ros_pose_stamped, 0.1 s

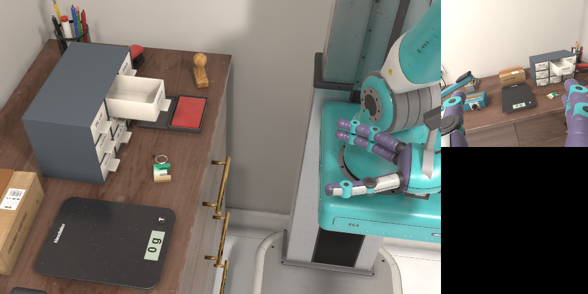R 262 -106 303, -12 -99 -7, -98 13 -12, 106, tips 0 -63 122, 10 62 123, -10 62 123. Camera 734 -193 792, -69 -10 -72, -15 99 0
pose: {position: {x: 0.2620, y: -0.1065, z: 0.3032}, orientation: {x: 0.451, y: -0.576, z: 0.482, w: 0.483}}
gripper: {position: 0.1059}
thumb: {thumb_x: 0.0000, thumb_y: -0.0634, thumb_z: 0.1223}
index: {index_x: 0.0097, index_y: 0.0623, index_z: 0.1233}
middle: {middle_x: -0.0097, middle_y: 0.0623, middle_z: 0.1233}

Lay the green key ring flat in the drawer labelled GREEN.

thumb: {thumb_x: 0.0000, thumb_y: -0.0624, thumb_z: 0.1223}
index: {index_x: 0.0097, index_y: 0.0613, index_z: 0.1233}
middle: {middle_x: -0.0097, middle_y: 0.0613, middle_z: 0.1233}
